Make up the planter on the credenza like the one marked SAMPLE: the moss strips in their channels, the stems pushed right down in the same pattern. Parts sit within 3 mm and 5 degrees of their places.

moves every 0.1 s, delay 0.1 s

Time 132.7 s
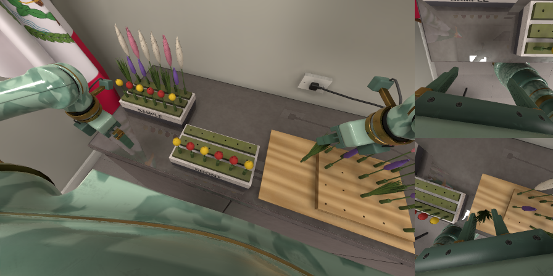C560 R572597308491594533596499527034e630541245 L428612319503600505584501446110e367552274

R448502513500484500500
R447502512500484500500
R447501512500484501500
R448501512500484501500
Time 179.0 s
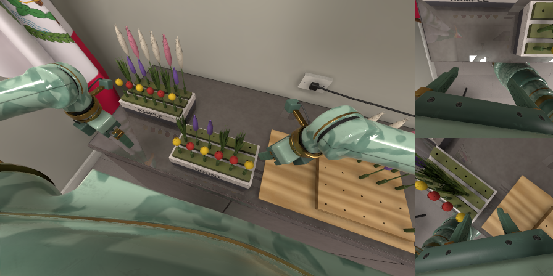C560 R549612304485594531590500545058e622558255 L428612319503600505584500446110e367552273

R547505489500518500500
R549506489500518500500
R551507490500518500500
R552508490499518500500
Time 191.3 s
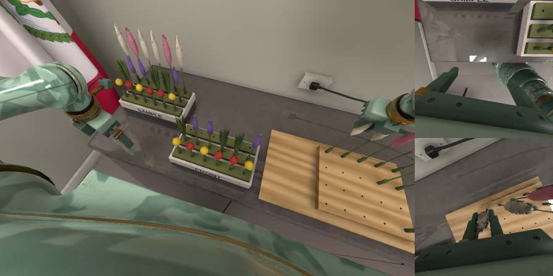C560 R620610326517594530587500451021e630551240 L428612318503600505584501446110e367552273

R500499500
R500492500
R500483499
R498473499500499500500
R496466500
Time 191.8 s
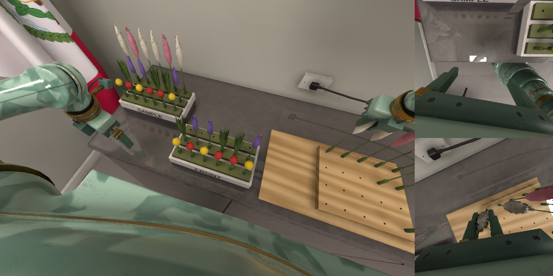C560 R620607325517594530587500451021e630550240 L428612318503600505584501446110e367552273

R484466502500495500500
R469470505500489500500
R456476508500485500500
R449481509499483500500
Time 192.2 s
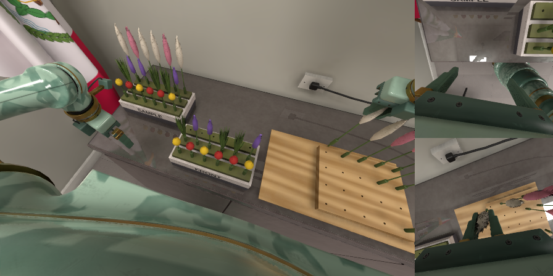C560 R610591327514594532592500461021e630544244 L428612318503600505584501446110e367552273

R446486509499482500500e490493526
R445490509500482501500
R444492509500481501500
R444494509500481500500
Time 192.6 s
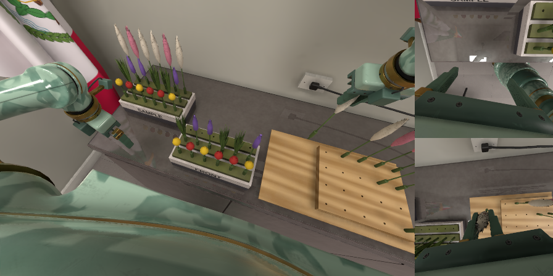C560 R589586331506594534599500485021e626543253 L428612318503600505584501446110e367552273

R444497509500481500500
R443499509500481501500
R443500508500482501500
R444501507501482500500
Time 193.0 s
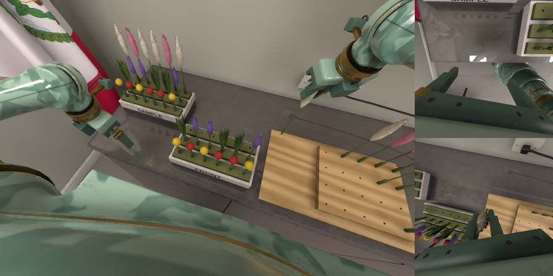C560 R564584335495594533599500514021e618543266 L428612318503600505584501446110e367552273

R443502507501481500500
R443503507500482500500
R444503506500482500500
R443502506500482501500
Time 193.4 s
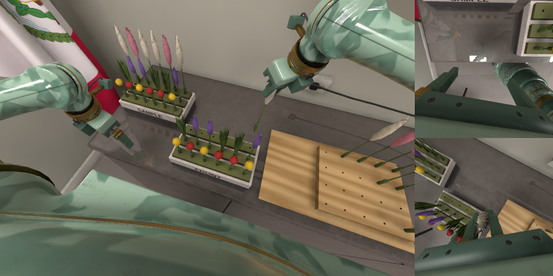C560 R539585338487594531591500541021e604544279 L428612318503600505584501446110e367552273

R443502505500482501500e460509522
R444503505501482500500
R444503505501481500500
R444503504501481501500
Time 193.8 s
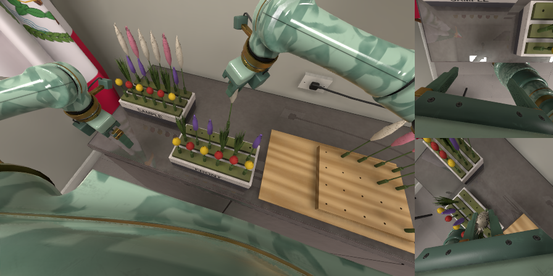C560 R513587340478594526576500565021e586547289 L428612318503600505584501446110e367552273

R445503503500482501500
R447503504500483500500
R458502503501488500500
R472501502501493501500
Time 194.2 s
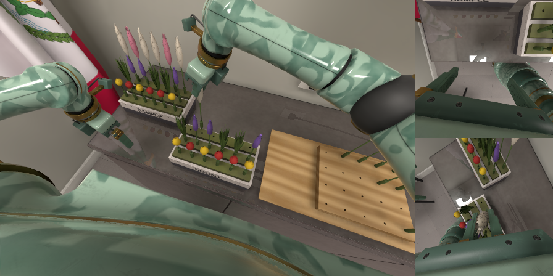C560 R489588342472594518555501583021e565548294 L428612318503600505584501446110e367552273

R487500501501496501500
hold
hold
hold
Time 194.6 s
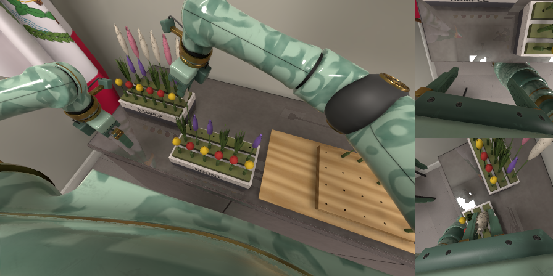C560 R481589342470594517549500587021e558549295 L428612318503600505584501446110e367552273

R500500500
R500501500
R499503500
R499504500
R500505500
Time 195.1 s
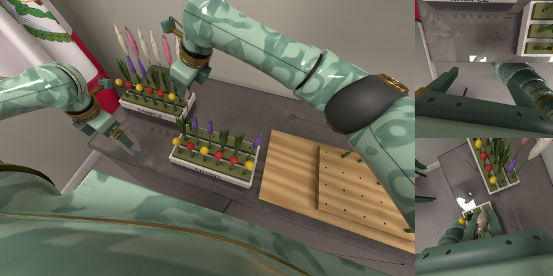C560 R481589343470594517549500587021e558549295 L428612318503600505584501446110e367552273

R501505500
R501505500
R500504500
R500504500
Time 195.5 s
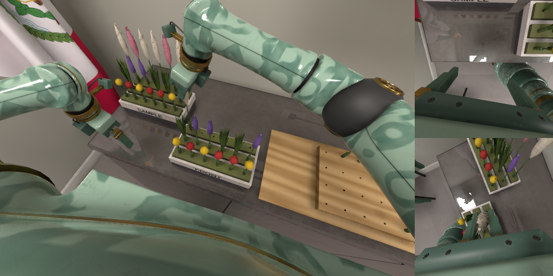C560 R481592343470594517549500587021e558550294 L428612318503600505584501446110e367552273

R500505499
R501505499
R501505500
R501505500
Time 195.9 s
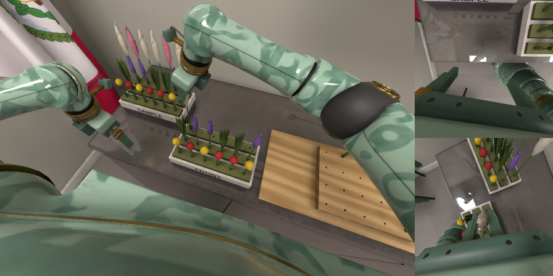C560 R481594343470594517549500587021e558552294 L428612318503600505584501446110e367552273

R500505500
R500505499
R500500500
hold
